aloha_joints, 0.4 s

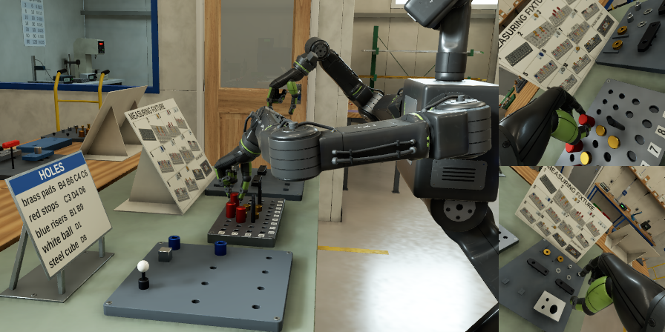R joints 51 74 -13 110 79 -96 19, 432 -405 222, 0 0 -100, 100 9 0, 28, tips 15 17 124, 15 76 125, 6 44 75, -10 40 66, -21 39 60. L joints 82 22 -85 100 53 -70 54, 511 -25 45, 0 1 -100, -89 47 0, 9, tips 15 -30 124, 15 -62 125, 6 -45 63, -10 -43 56, -22 -42 51. Torso joints 409. Base. Camera 296 1172 399, 14 -96 -22, -99 -15 2
[1.431, 0.381, -1.490, 1.738, 0.933, -1.218, 0.943, 0.09, 0.015, -0.030, 0.124, 0.015, -0.062, 0.125, 0.006, -0.045, 0.063, -0.010, -0.043, 0.056, -0.022, -0.042, 0.051, 0.895, 1.286, -0.220, 1.919, 1.372, -1.674, 0.335, 0.29, 0.015, 0.017, 0.124, 0.015, 0.076, 0.125, 0.006, 0.044, 0.075, -0.010, 0.040, 0.066, -0.021, 0.039, 0.060, 0.409, 0.000, 0.000, 0.000]

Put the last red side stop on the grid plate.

[1.415, 0.380, -1.497, 1.736, 0.914, -1.208, 0.948, 0.00, 0.016, -0.046, 0.119, 0.018, -0.047, 0.120, 0.006, -0.045, 0.063, -0.010, -0.044, 0.055, -0.021, -0.041, 0.051, 0.895, 1.285, -0.220, 1.918, 1.372, -1.675, 0.335, 0.30, 0.015, 0.017, 0.125, 0.015, 0.076, 0.125, 0.006, 0.044, 0.075, -0.010, 0.040, 0.065, -0.021, 0.039, 0.060, 0.409, 0.000, 0.000, 0.000]
